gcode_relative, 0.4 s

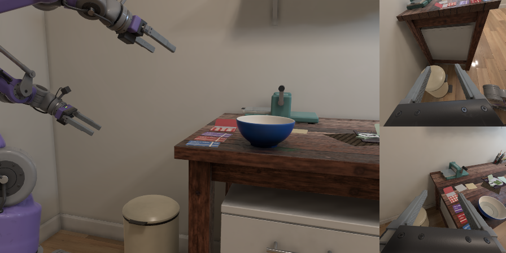R 326 -362 1016, 82 -38 -42, -43 -90 -3, 80. L 435 -42 734, 23 -82 -52, -97 -22 -8, 62. Camera -520 -724 956, 94 30 -18, 31 -95 0

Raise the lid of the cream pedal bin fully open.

T2 G91 G1 X3.4 Y-27.5 Z-90.5 A3.2 B2.7 C9.7 S36.9
